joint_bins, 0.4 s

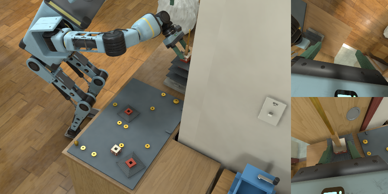R joints 139 11 -103 82 -120 82 93, 686 -62 961, 70 -22 -68, -30 -95 0, 49. L joints 150 22 -84 64 108 -115 48, 567 162 1130, 0 0 -100, 0 100 0, 110. Torso joints 316. Base. Camera 854 -1401 2143, -17 64 -75, 96 29 2

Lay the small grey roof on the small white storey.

143 150 127 173 135 142 146 108 128 127 128 126 128 128 127 255 127 128 128 128
